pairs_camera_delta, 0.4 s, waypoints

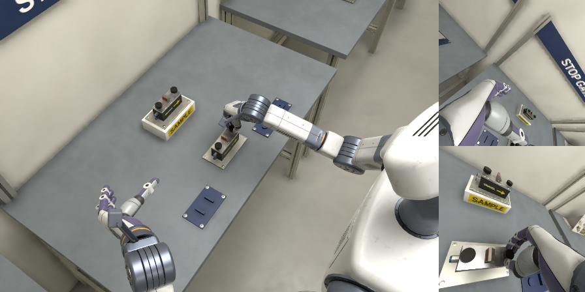R 46 -66 1389, 0 58 81, -47 -72 51, 16, tips 14 31 124, 24 62 125, 7 62 125, -10 41 59, -21 40 53. L -188 87 836, 15 -64 75, 92 -20 -35, 96, tips 15 12 123, 21 -106 124, 4 -106 125, -13 -107 122, -28 -104 102. Camera 1175, 0 -58 -82

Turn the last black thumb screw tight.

R: position x=+0 y=-1 z=+0 rotation rx=+0.1 ry=+30.7 rz=+42.0 grip=-14 thumb thumb_x=+3 thumb_y=+15 thumb_z=-5 index index_x=-2 index_y=-8 index_z=-2 middle middle_x=-1 middle_y=-7 middle_z=-3 ring ring_x=+0 ring_y=+2 ring_z=-3 little little_x=+0 little_y=+2 little_z=-2 | L: position x=+0 y=+0 z=+0
